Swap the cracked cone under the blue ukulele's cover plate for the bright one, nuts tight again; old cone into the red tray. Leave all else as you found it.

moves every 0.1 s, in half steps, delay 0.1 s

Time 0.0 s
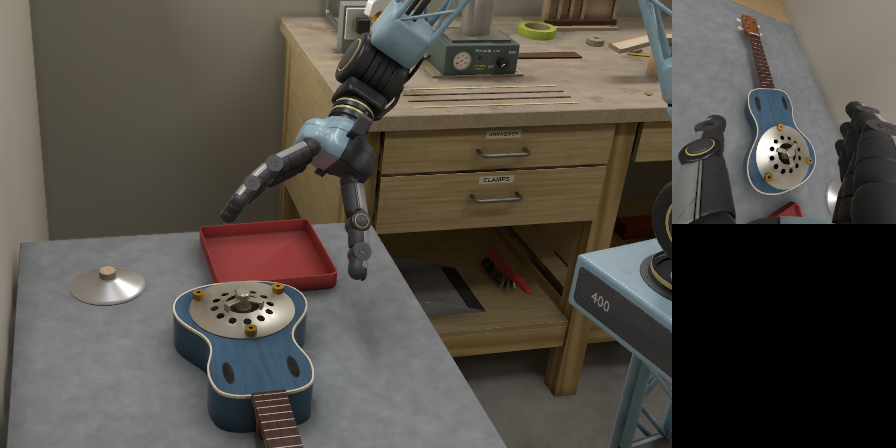C528 R500649522466557425409459509152t500408676i530590678m500590678r470590678e591518552

hold
Ri500503499r500503499
Ri500513494r500513494
Ri500520490r500520490
Ri500528483r500528483
Ri500521485r500521485
Ri500511491r500511491
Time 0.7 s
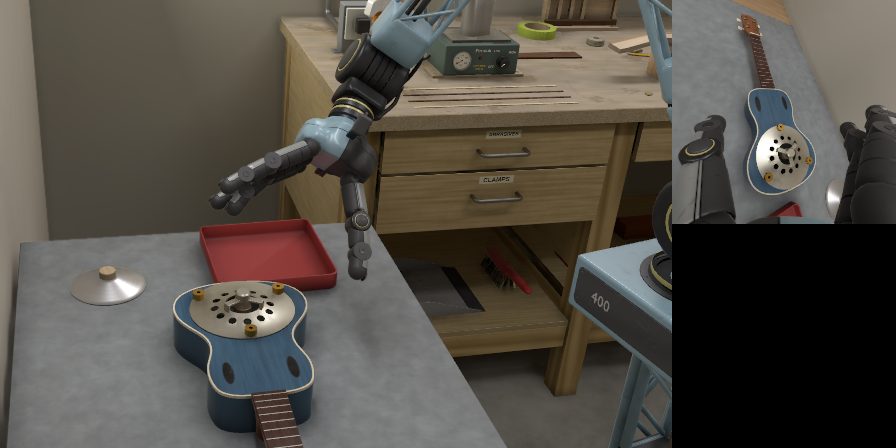C528 R500649522466557425409458509152t500407676i530616665m500590678r470616665e591518552

Ri500505496r500505496
hold
Ri500507494r500507494
R500498500t500503500m500499500
R498496501t500507503i500502498m500489504r500502498
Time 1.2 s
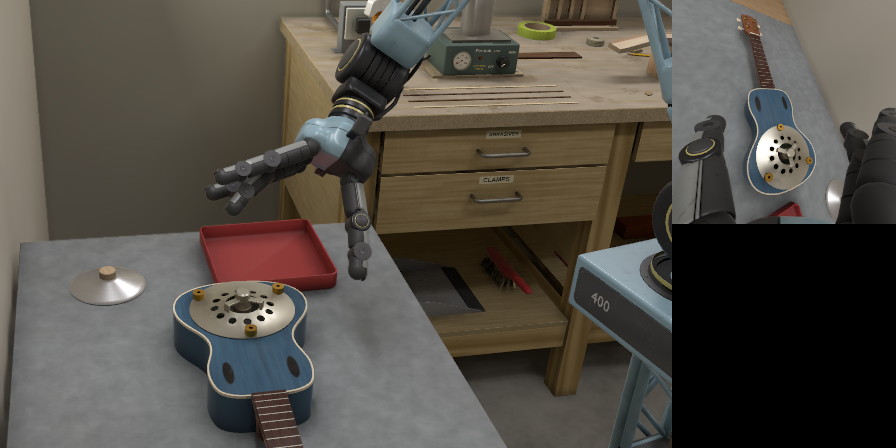C528 R500649522466557425409458509152t500407676i530622659m500590678r470623659e591518552

R488492503507502494500t500501500i500501499m500499500r500501499
R474492505517504487500t500502499i500501499m500498499r500501499
R458496507527506478500t500502499m500500498
R447504510537510474500t500503499m500498499
R439512512540512473500t500504499m500497499
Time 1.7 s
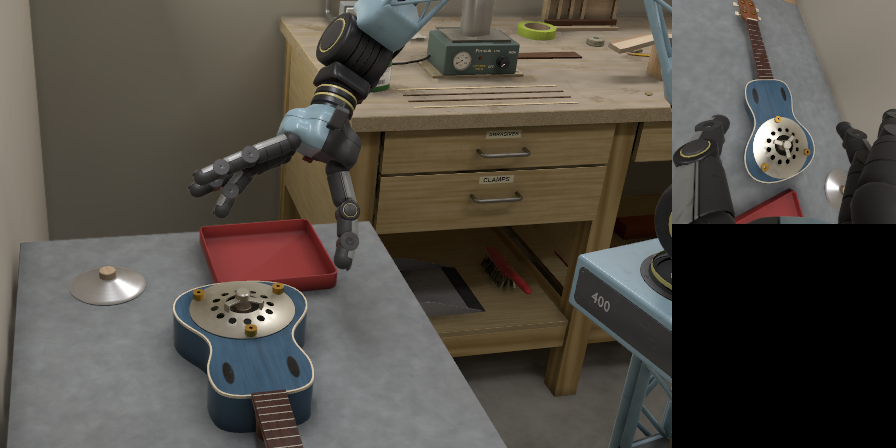C528 R494649524472570435405468507148t500413676i530624657m500585679r470624657e591517547

R441516511540512473500t500504500m500496500
R443518511541512475500t500505500m500496500e461510469
R441522511541514477500t500503500m500495500e455516477
R440526509542514479500t500503500m500495500e444522475
R440532509544514478500t500505500m500496500e432530468
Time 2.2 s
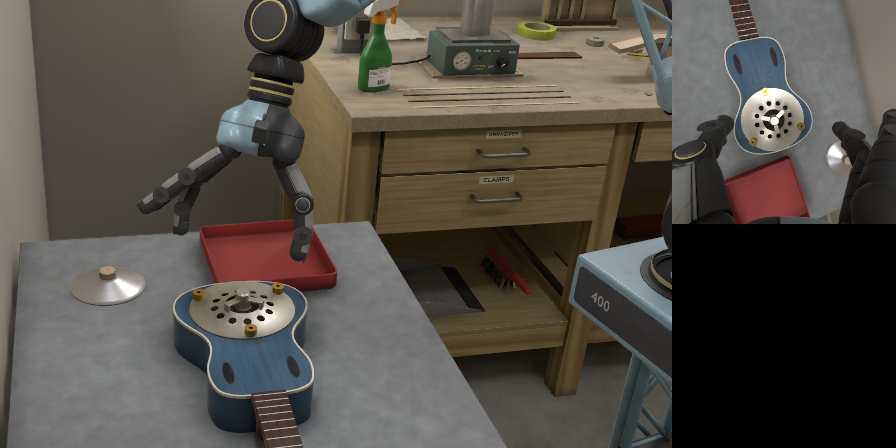C528 R479654528486593466401488510135t500419676i530624657m500578678r470624657e581519538

R438540510546514478500t500508500m500496500e421540465
R445542510541514481500t500509500m500496500e421544465
R462544506530510488500t500507500m500496500e438536469
R483538505519506493500t500507500m500494500
R496526501
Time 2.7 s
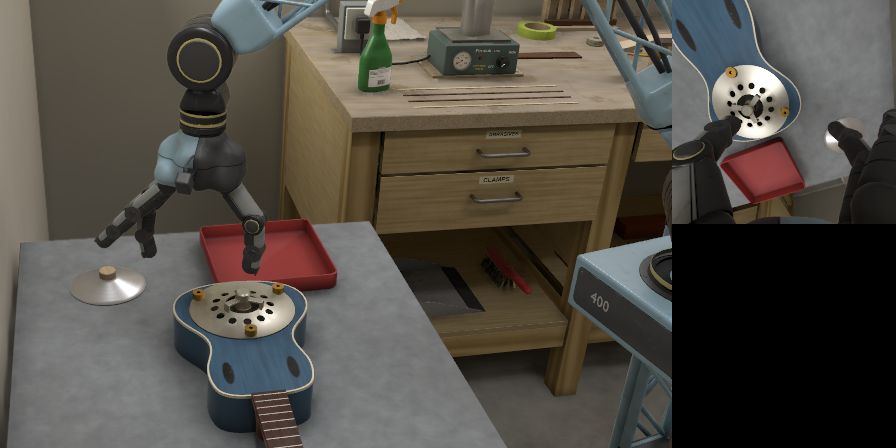C528 R466664531500600498402500519119t500429677i530625657m500572678r470624657e563528530

R500516500t500506499m500494500
Rt500506499
Rt500500499m500495500
Rt500499500m500495500
R500500500t500501500
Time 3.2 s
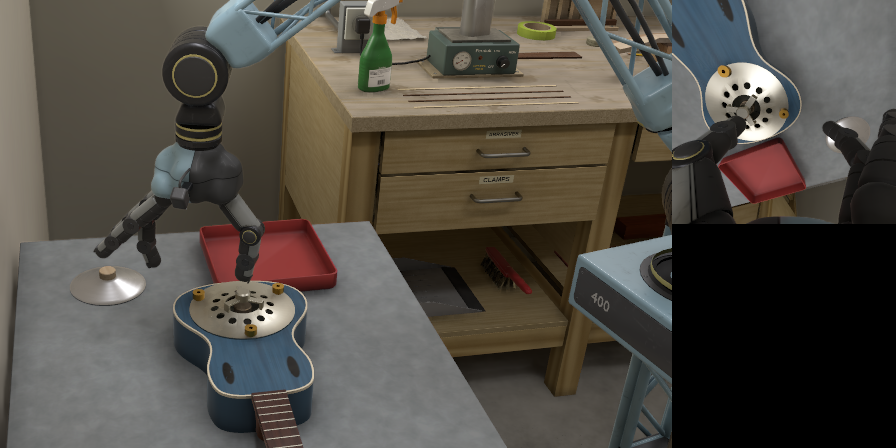C528 R466667531500600500402500520106t500435676i530625657m500564678r470624657e560530529

Rt500501500m500499500
Rt500508500i500497502m500487500r500497502
Rt500501500i500500499m500499500r500500499
Rt500501500i500501499m500498500r500501499
Rm500505500
Rt500501500m500500499
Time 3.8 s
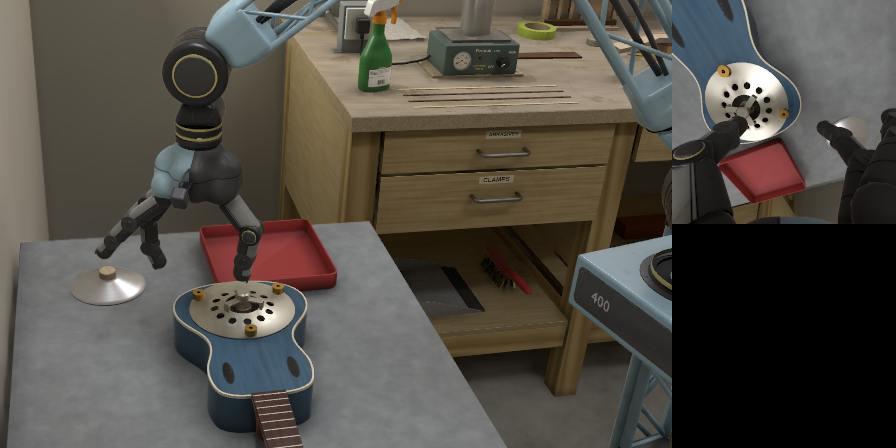C528 R466667532500600500402500520097t500437676i530624657m500558678r470624657e560530529

Rm500498500
Rt500507500i500496503m500489500r500496503
Rt500501500i500500501m500499500r500500501
Rt500502500m500502500
Rm500505500
hold
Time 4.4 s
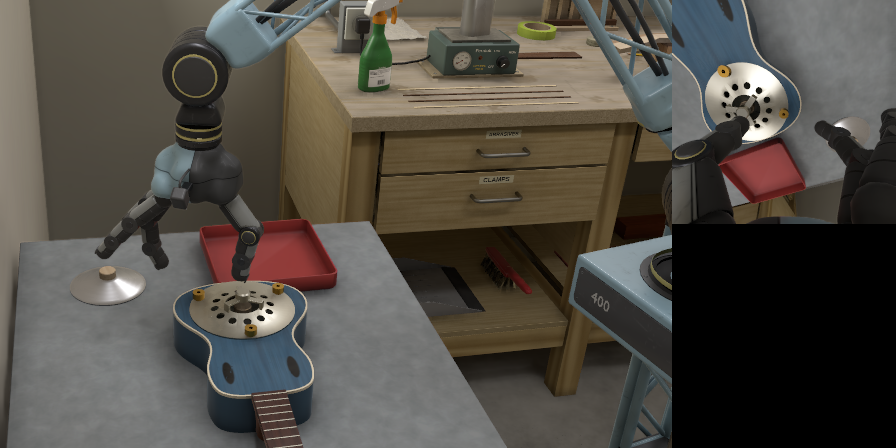C528 R466667532500600500402500520091t500440676i530623658m500555678r470623658e560530529

hold
R500500500500510500500t500503500m500497500
R500502500500524500500t500505500m500494500
R500504500500546500500t500515499i500495504m500478498r500495504
R502506499500564500500t500502500i500501500m500499500r500501500
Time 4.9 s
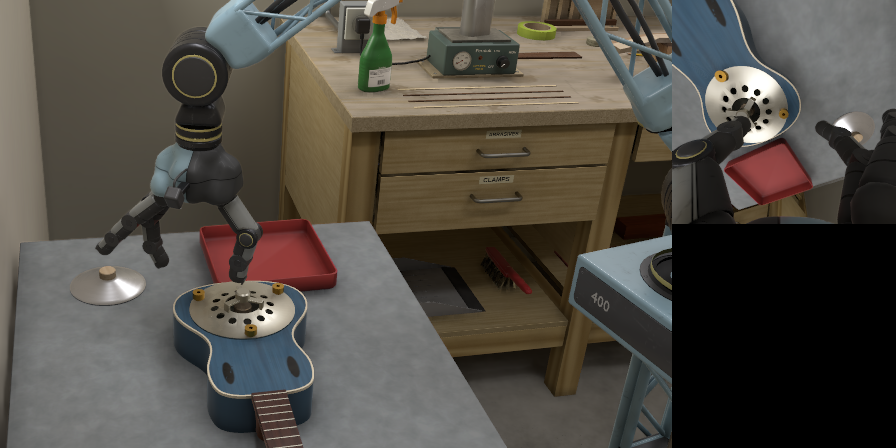C528 R466667531500600500405500531086t500443676i530624657m500553678r470624657e560530528

R502506499500582500500t500502500m500501500
R500506500500592500500t500502500m500503500
R500508500500596500500t500505500m500496500
R500510500500596500500m500495500
R502508499500596500500t500505500m500495500
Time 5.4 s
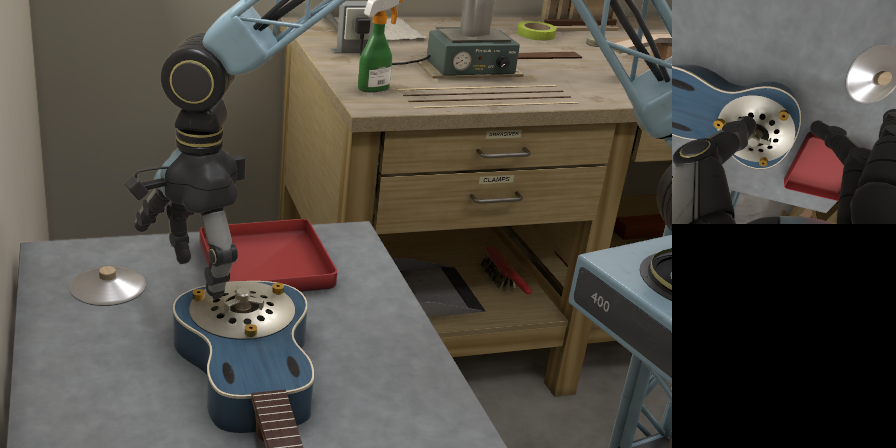C528 R466669532500600500454500589073t500450676i530625657m500547678r470625657e559530520

R502508499499596498500t500505500m500495500
R500506500499590498500t500505500m500495500e493506473
R498506501500580500500t500505500m500495500
R501506502500562500500t500505500m500495500
R502504499500542500500t500505500m500495500
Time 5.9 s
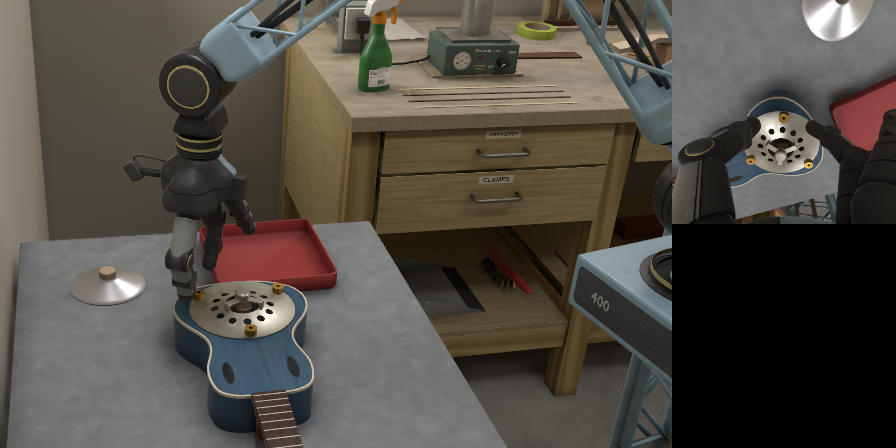C528 R466671532500600500532500595060t500457676i530625657m500540678r470625657e557532511

R500502500500520500500t500507500m500493500
R500500500500506500500t500510500m500491500
Rt500511500m500489500
Rt500505499i500499501m500492498r500499501
Rt500514496i500494505m500480493r500494505
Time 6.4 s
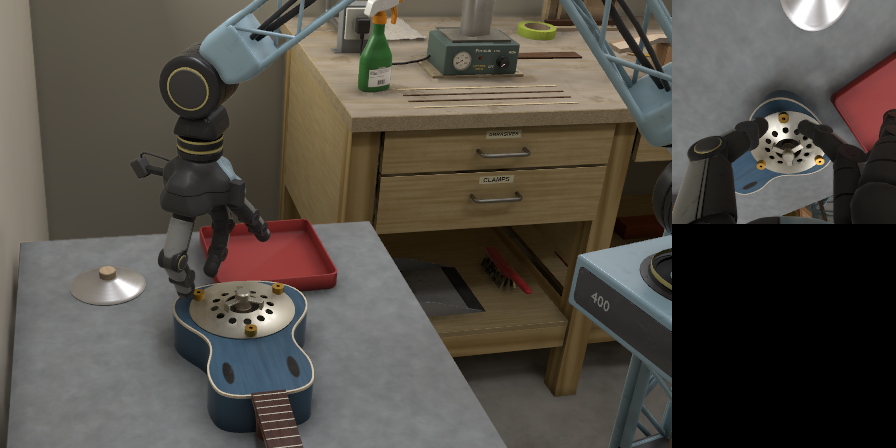C528 R466671532500600500544500590036t500468676i530625657m500528678r470625657e556532509

Rt500501500i500500499m500500501r500500499
Rt500503501i500502499m500503502r500502499
Rt500506499i500501500m500493499r500501500
Rt500498501i500501499m500502501r500501499
Rt500499501i500501500r500501500
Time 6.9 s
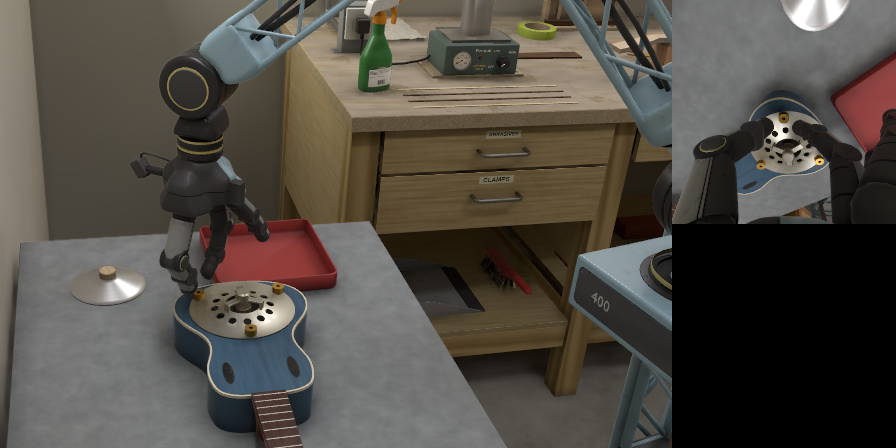C528 R466671532500600500544500590020t500475675i530624658m500518676r470624658e556532509

Rt500498501
hold
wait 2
R500504500
R498506501
R498510501
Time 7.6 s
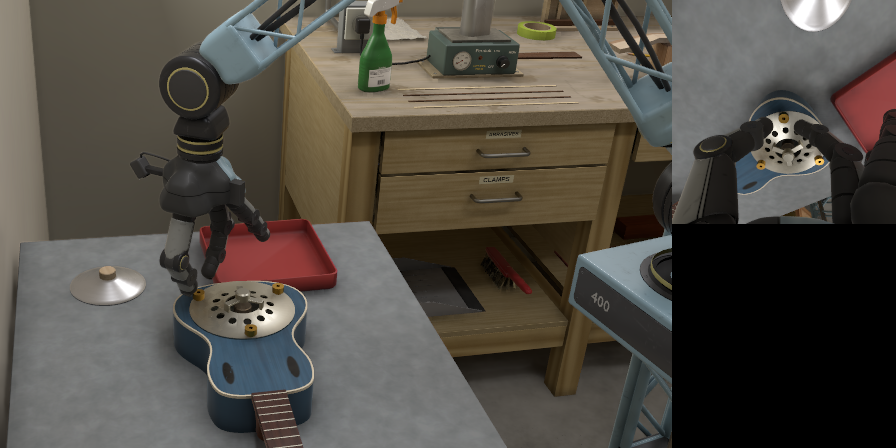C528 R466671532500600500544500590027t500473676i530625657m500524678r470625657e556532509

R500510500
R502512499
R500510500
R500508500
R500506500
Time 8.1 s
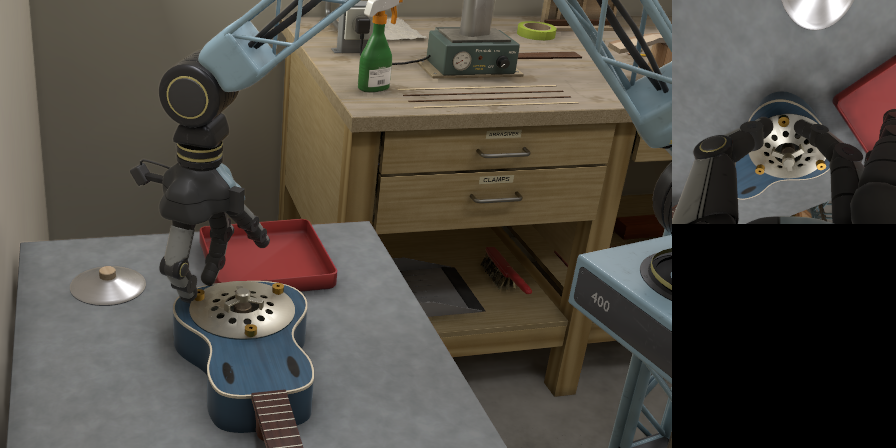C528 R466674532500600500544500590027t500473676i530625657m500524678r470625657e555534509

hold
R500504500
R501504502
R501504502
R500504500
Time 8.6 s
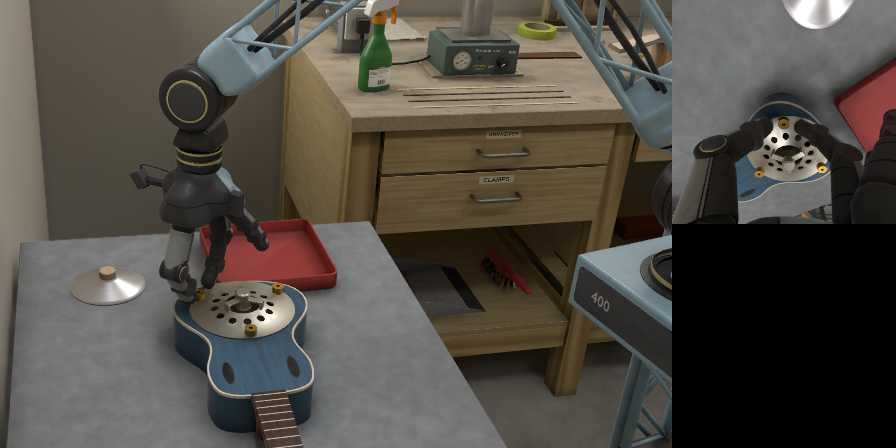C528 R466675532500600500544500590027t500473676i530625657m500524678r470625657e554534509

R500504500
R500504500
R500504500
R500504500
R500504500
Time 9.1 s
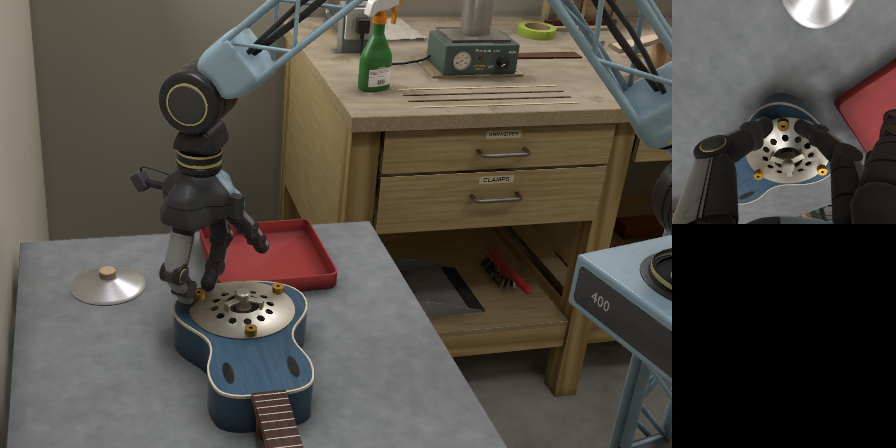C528 R466676532500600500544500590027t500473676i530625657m500524678r470625657e554535509

R500500500
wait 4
Rm500501500
R500498500t500502500m500498500
R500496500t500501500
R500494500t500504499i500495504m500494498r500495504
Rt500504499i500493506m500493498r500493506
R502498499500504500500t500501501i500501499m500499501r500501499
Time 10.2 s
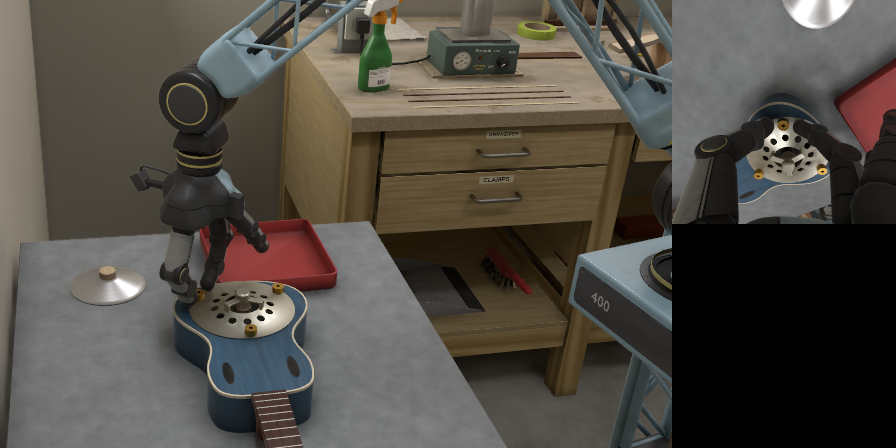C528 R466676532500600500544500590024t500474675i530624658m500522677r470624658e554534509

R502500499500512500500t500500501i500503497m500501501r500503497
R500500500500518500500t500503499i500499501m500497499r500499501
R500500500500520500500t500501500i500502498m500501500r500502498
R500500500500516500500m500502501
hold
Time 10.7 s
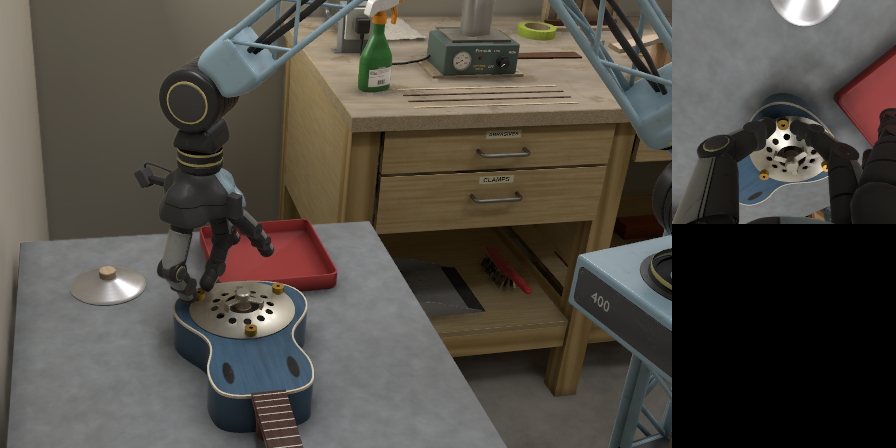C528 R466676532500600500554500584017t500477675i530622659m500518677r470622659e554534508

R500500500t500502501m500499501
Rt500504500m500496500
Rt500505500m500495500
Rt500505500m500495500
Rt500503499i500498502m500496499r500498502
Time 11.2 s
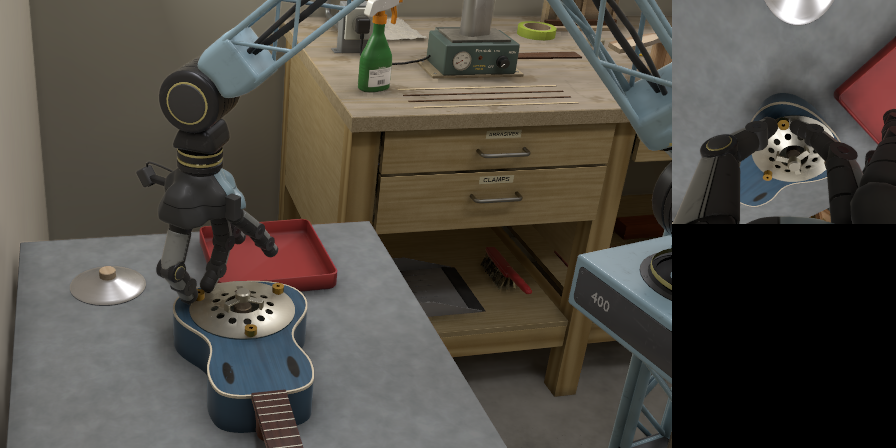C528 R466676532500600500556500583014t500480676i530625657m500517678r470625657e554535507

Rt500504498i500495505m500493497r500495505
Ri500493506r500493506
Rt500505498i500492506m500492497r500492506
R500500500500492500500t500505499i500492506m500493498r500492506
R500500500500470500500i500492506r500492506
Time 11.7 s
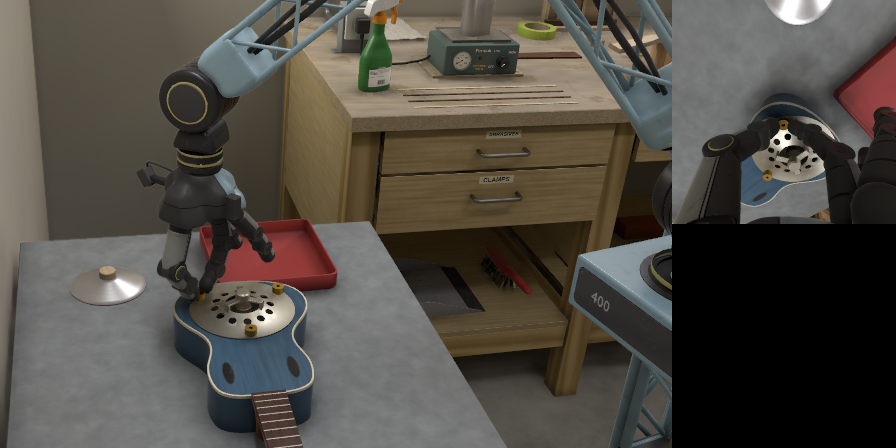C528 R466676532500600500556500583009t500482675i530616664m500515677r470616664e554535507

R500502500500446500500i500492505r500492505
R500504500500422500500i500492505r500492505
R500504500500408500500i500493504r500493504
R500504500501402502500i500492504r500492504
R502504499501402502500
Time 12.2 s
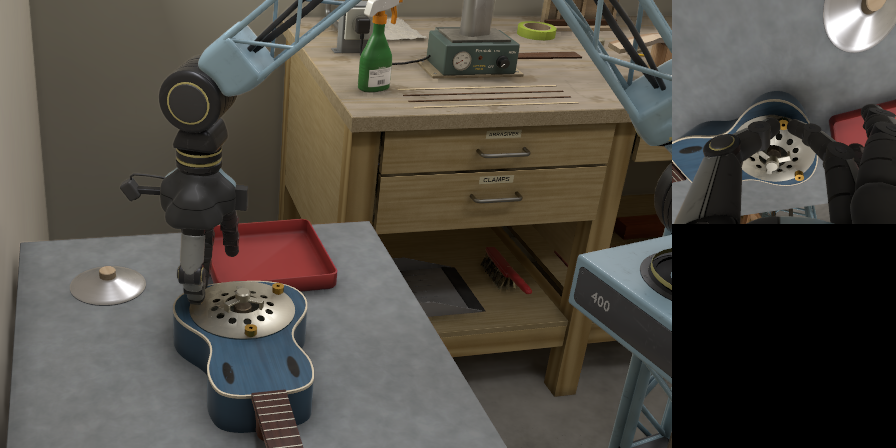C528 R466676532500600500498500600008t500483676i530605671m500514678r470605671e554534513

R502502499500402500500
R500502500502402499500e501500545
R500504500500402500500
R500502500500402500500
R500502500500402500500
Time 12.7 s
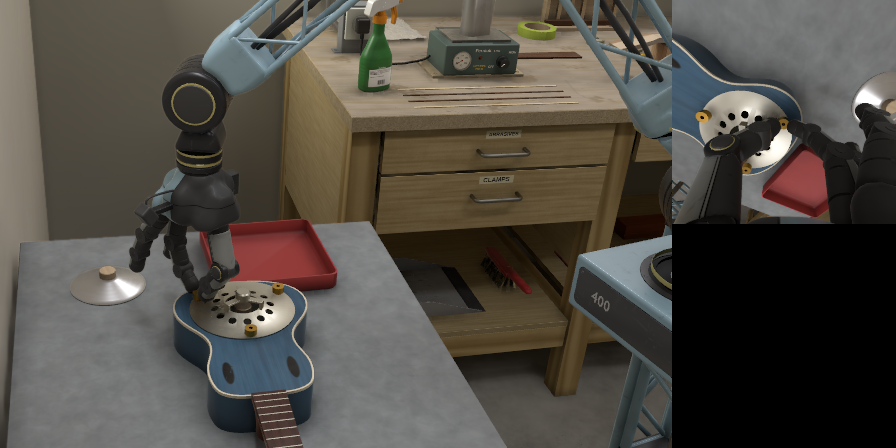C528 R466676532500600500422500563007t500483675i530600673m500514678r470600673e555533524

R499502498501402502500
R502504499501402502500
R502504499500402500500
R500502500500402500500
R500502500500402500500
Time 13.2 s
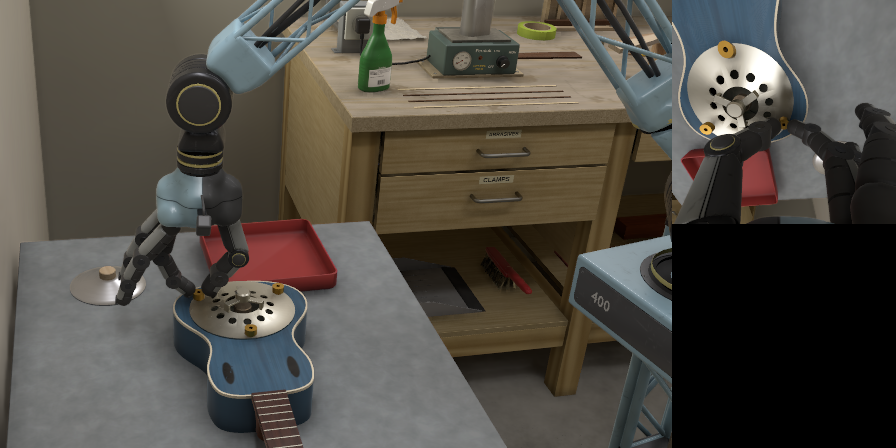C528 R466676532500600501402500480007t500484675i530600673m500514678r470600673e556534534

R502504499500400500500
R502504499500400500500e500512549
R502502499500402500500
R502502499500402500500
R502504499500402500500
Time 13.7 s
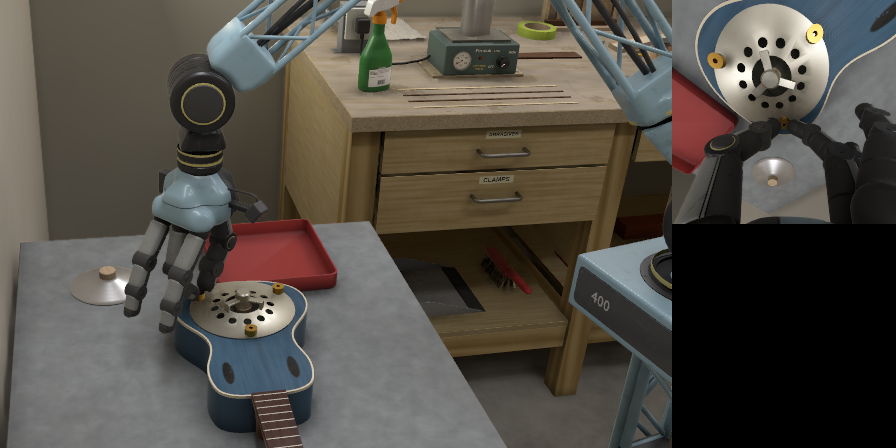C528 R466676531500600500454500411006t500484675i530600673m500514677r470600673e557536545

R502504499500406500500
R500502500500418500500
R500504500500438500500e501514535
R501504502500466500500
hold
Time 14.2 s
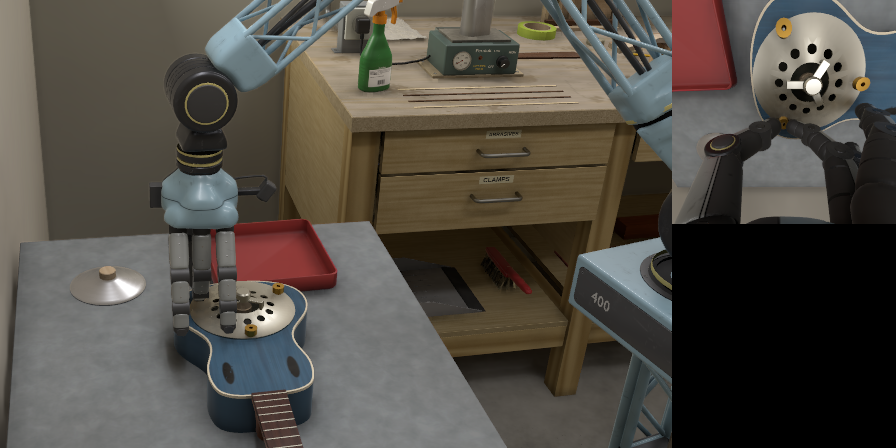C528 R466676531500600500522500402006t500484675i530600673m500513677r470600673e557539555

hold
R502502499
Rt500501500m500498500
R500502500t500499500m500501500
R500502500500504500500
R500502500500524500500t500499500m500501500
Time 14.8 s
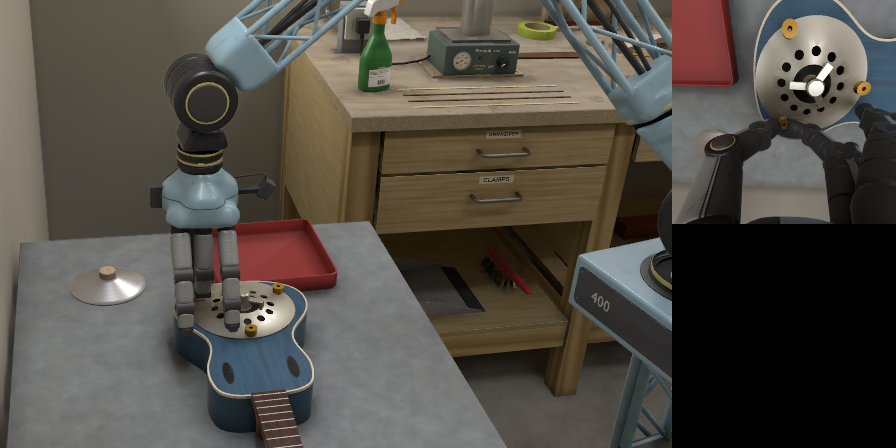C528 R466676531500600500524500403007t500484675i530600673m500514678r470600673e557539556

R500500500500550500500t500499500m500501500
R500500500500576500500t500497500m500502500
R500502500499592498500t500494500i500506497m500505500r500506497
R500502500499598498500t500493500i500513492m500506500r500513492
R500500500500598500500t500496500i500515491m500505500r500515491
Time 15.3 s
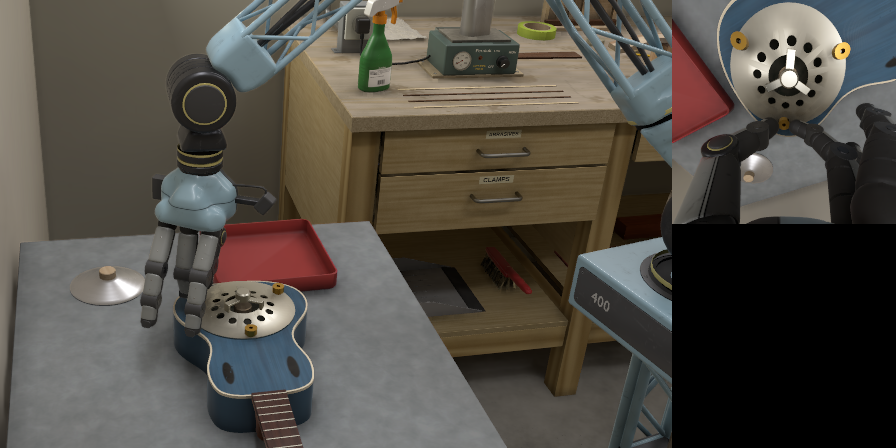C528 R466676532500600500466500406015t500480675i530603672m500518678r470603672e557537549

R500498500500600500500i500514491m500502500r500514491e500490461
R500498500500600500500i500510493r500510493
R499498502499600498500i500508493r500508493
R500496500499600498500i500506495r500506495
R500498500500598500500
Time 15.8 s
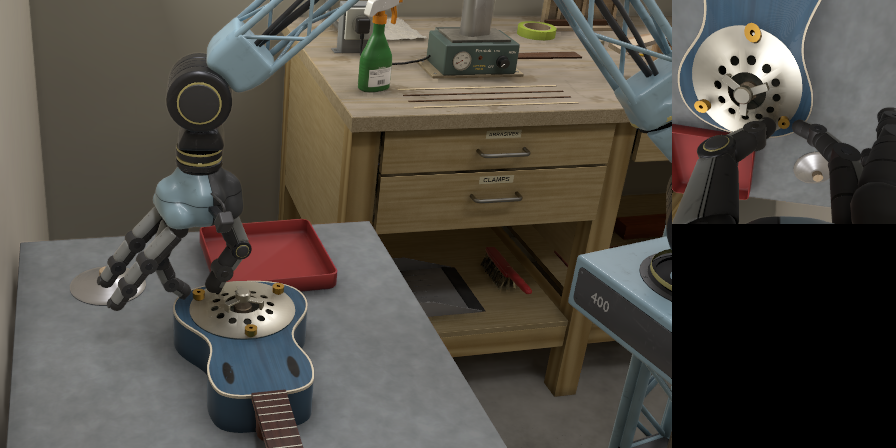C528 R466675532500600500405500468021t500477675i530621659m500521678r470621659e557534538

R500500500500598500500
R500500500500600500500
R500498500500600500500
R500500500500598500500e497498466
R502502499499598498500
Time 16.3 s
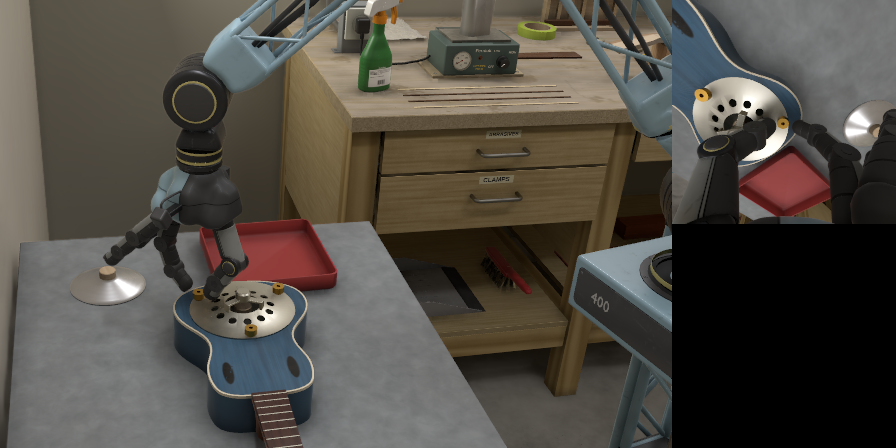C528 R466675532500600500416500554021t500477675i530625657m500521678r470625657e556533526

R500504500499600498500
R500504500500600500500
R500502500500600500500
R502500499500598500500
R500500500500598500500
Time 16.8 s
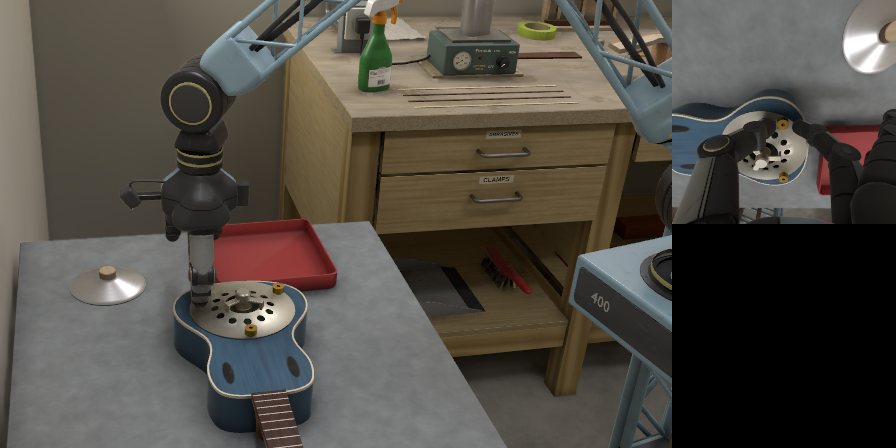C528 R466676532500600500491500600021t500477675i530625657m500521678r470625657e555534517

R500500500500596500500
R500502500499578498500
R500502500499554498500t500501500
R500500500500528500500t500504500m500496500
hold
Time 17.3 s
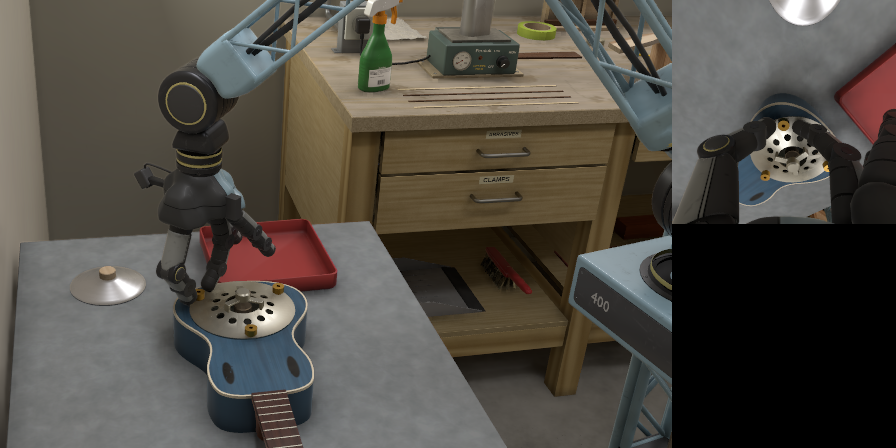C528 R466676532500600500556500583021t500477675i530625657m500521678r470625657e554535507

Rt500504500
Rt500504500m500496500
Rt500500501m500499500
Rt500502499i500497503m500496498r500497503
Rt500503499i500493506m500495498r500493506
Rt500505498i500493506m500494498r500493506
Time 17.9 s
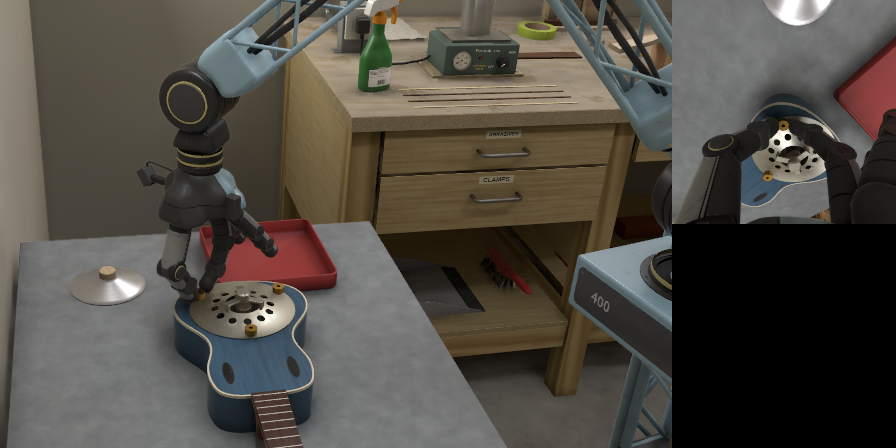C528 R466676532500600500557500582011t500481676i530624657m500516677r470624657e554535507

Ri500492506r500492506
R502502499500496500500i500492506r500492506
R500502500500476500500i500492506r500492506e500498515
R500502500502452499500i500492505r500492505
R500502500502428499500
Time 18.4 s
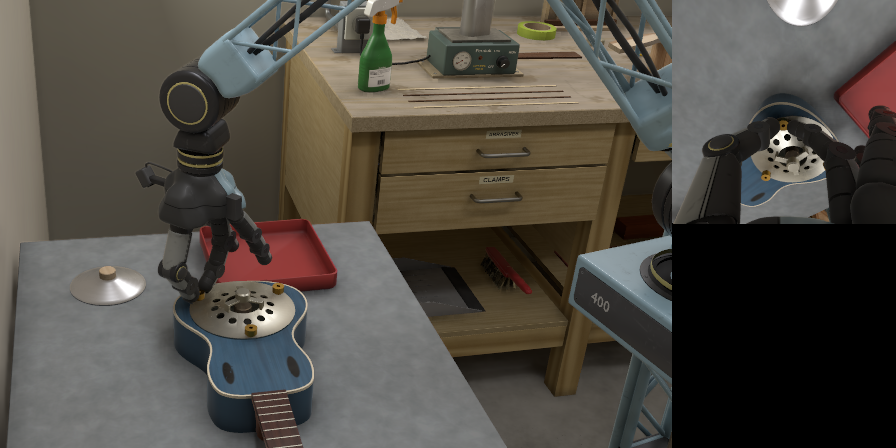C528 R466676532500600500551500586008t500483675i530612667m500514677r470612667e554535508

R500504500500412500500i500496502r500496502
R500504500500404500500t500503499i500495503r500495503
R501502502500402500500i500494503r500495503
R500502500500402500500e504498548
R500502500500402500500
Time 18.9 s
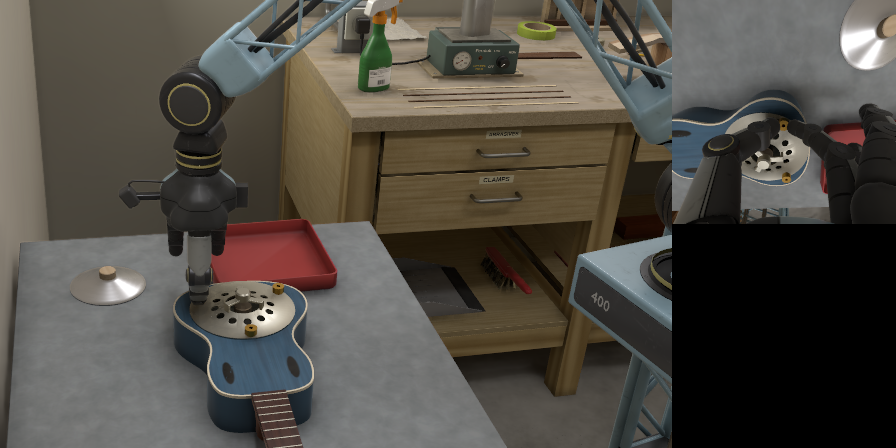C528 R466676532500600500478500597008t500483675i530603672m500514677r470603672e554534516

R501502502500402500500
R500502500501402502500
R501502502501402502500
R501502502500402500500
R500502500500402500500
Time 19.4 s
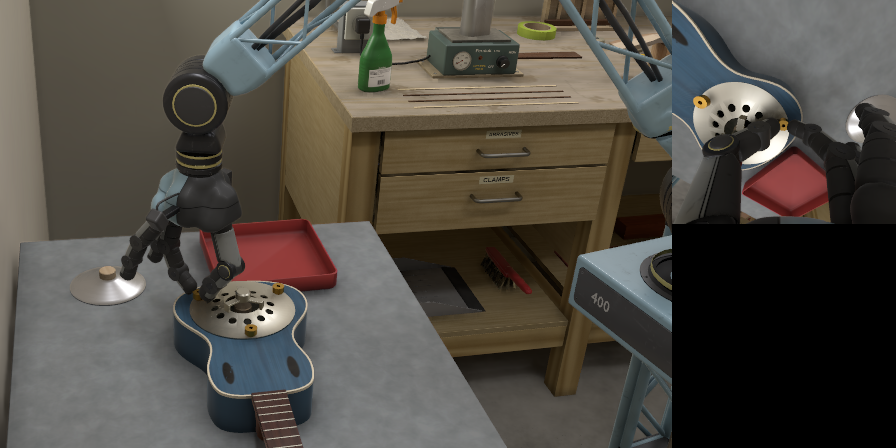C528 R466676532500600501411499545008t500483675i530600674m500514677r470602673e556533527

R501502502500402500500
R501502502500402500500e500506549
R501502502500402500500
R501502502500402500500
R500502500500402500500
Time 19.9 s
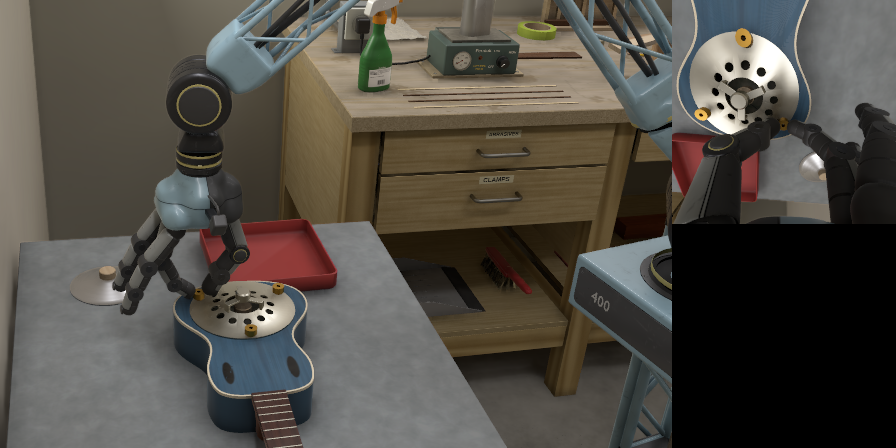C528 R466676531500600500409500459008t500483675i530600673m500514677r470602673e556534538

R500502500500402500500
R501502502500402500500
R501502502501402502500
R501502502501404502500
R501502502500414500500e502518547
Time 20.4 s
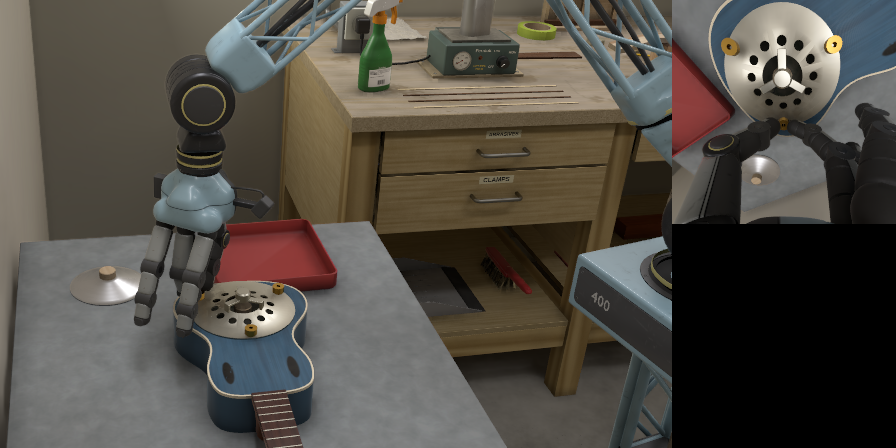C528 R466676531500600500473500404008t500483675i530600673m500514677r470602673e557537548

R500502500500430500500
R498502501500458500500r500499500
hold
Rr500499500
hold
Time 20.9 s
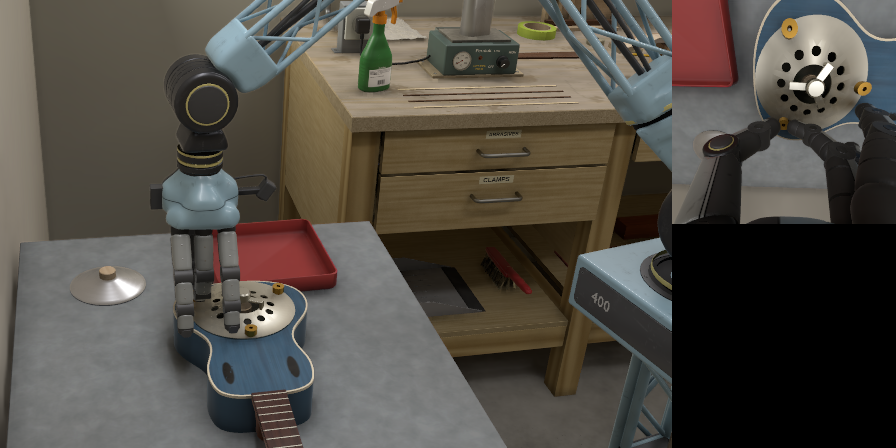C528 R466676531500600500524500403008t500483675i530600673m500514677r470601674e557540556

Rt500502500m500496499
Rt500501500m500499500
R501500502t500499500m500501500
hold
R500500500500504500500t500499500m500501500
R500500500500524500500t500498500m500501500
R500500500500548500500t500497500m500502500
R499500498500574500500m500502500
R499500498500592500500
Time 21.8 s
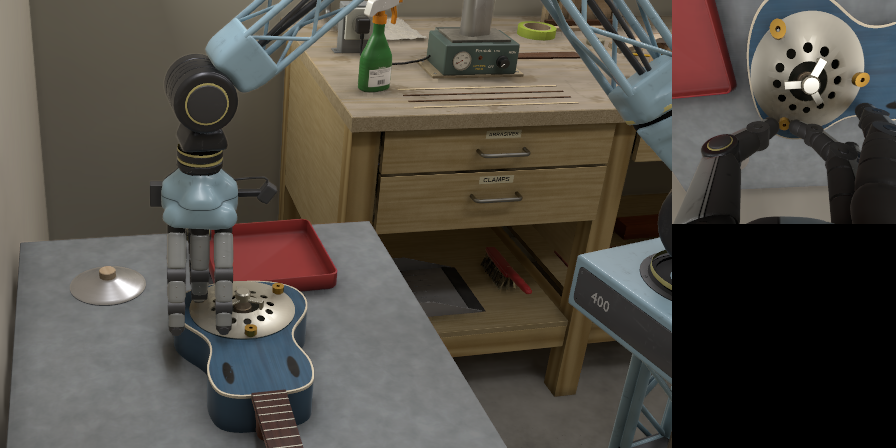C528 R466676532500600500507500400013t500481675i530600673m500517677r470600674e557539554

R500500500499598498500t500499500i500504498r500505498
R500498500499600498500t500498500i500514492m500502500r500513492
R499500502500600500500i500518488m500502501r500518488e499490463
R500500500500600500500i500516489r500516489
R501498502500600500500t500499501i500511491r500511492
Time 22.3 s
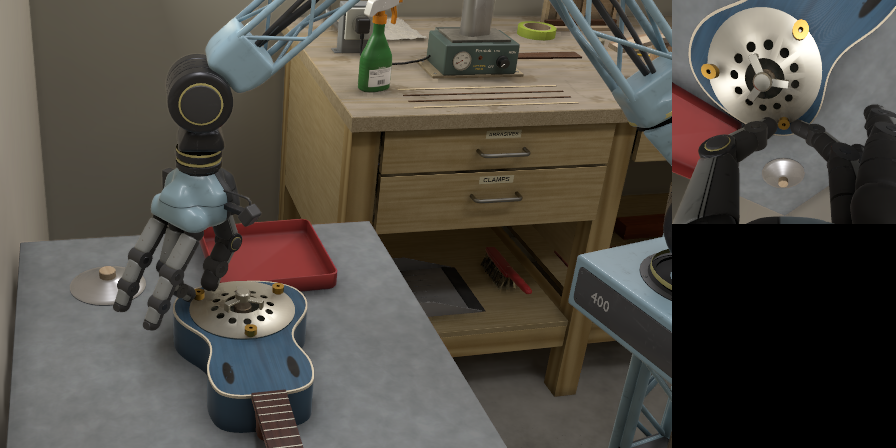C528 R466676532500600500429500430018t500478675i530612667m500519677r470611667e557535542

R500496500500600500500i500507494m500501500r500506495
R499496498500598500500r500503497
R500500500499598498500
R500500500499600498500r500502498
R500500500500600500500
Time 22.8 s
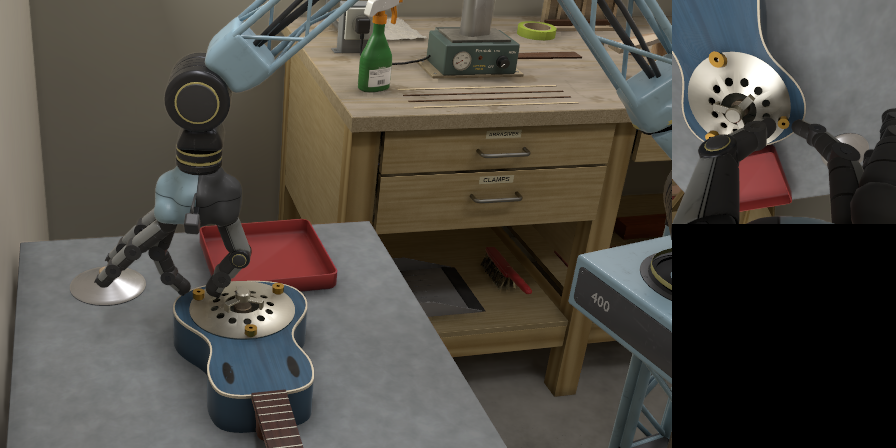C528 R466675532500600500401500512020t500477676i530624658m500521678r470623658e556534531

R502500499500598500500
R500502500500598500500
R500504500500600500500e495500466
R500502500500600500500
R502502501500600500500
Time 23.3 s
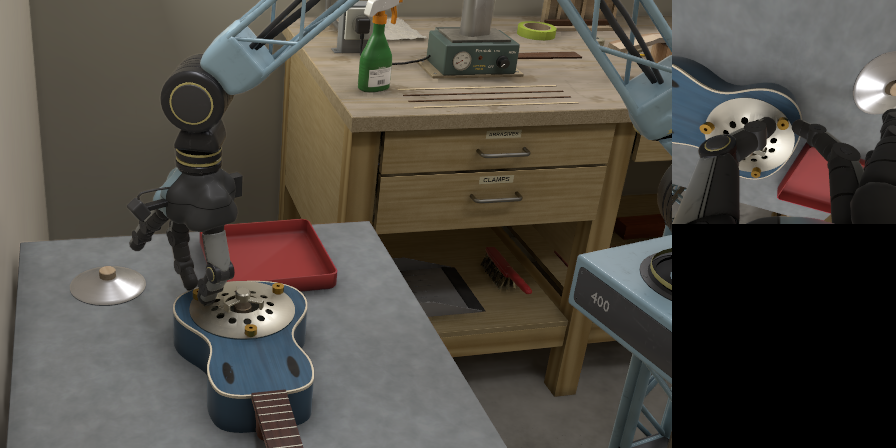C528 R466676532500600500448500586020t500477676i530624657m500521678r470625657e555533521

R500502500500598500500
R500502500499598498500
R500500500499596498500
R500500500500578500500
R499500498500554500500t500502500m500499500
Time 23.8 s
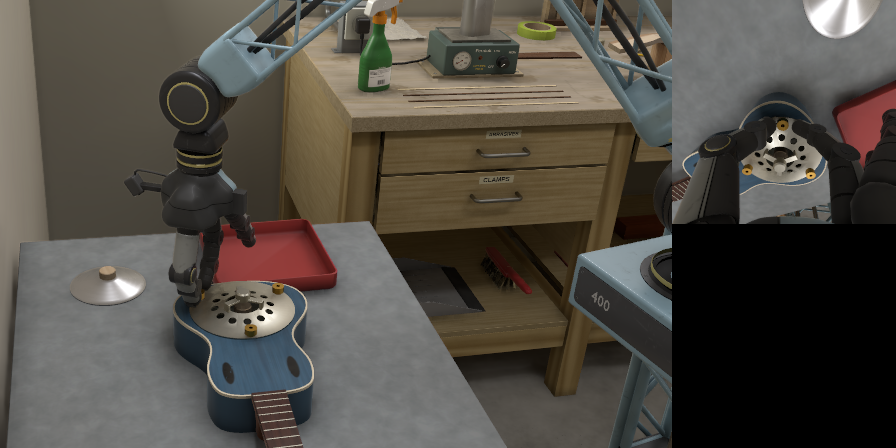C528 R466676532500600499534500594020t500477676i530624657m500521678r470625657e554534510

R501500502500528500500t500506500m500496500
hold
Rm500496500
Rt500502499m500499500
Rt500504498i500497503m500495498r500496504
